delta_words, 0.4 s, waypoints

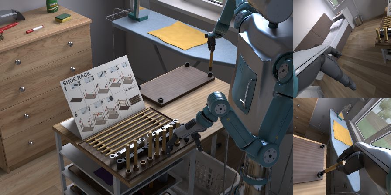R 374 1160 2437, 1 100 6, -16 -6 99, 7, tips 15 33 124, 24 53 125, 7 58 125. L 137 1037 1335, 0 100 0, 98 0 17, 96, tips 15 12 123, 21 -106 124, 4 -106 125. Base. Camera 1362, 0 52 85, 100 0 0

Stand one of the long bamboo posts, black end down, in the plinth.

R right 1 down 10 near 1 tipnear 2 close 7t500508498i500498499m499493497 L right 0 B500500500
